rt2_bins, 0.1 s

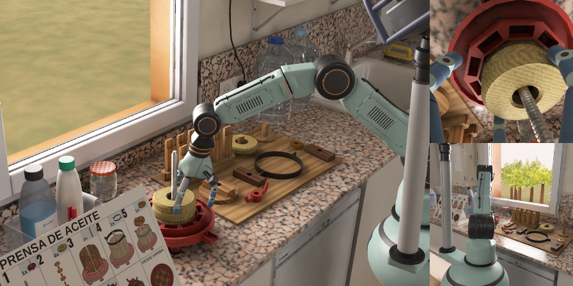R 484 428 115, 13 11 -99, 72 67 17, 123, tips 0 -63 149, 64 33 148, -65 33 148. Base. Camera -508 1570 1060, 55 -70 -45, -77 -64 4

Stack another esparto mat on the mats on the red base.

0 128 128 128 128 128 128 44 128 123 127 132 131 127 123 130 127 128 128 128
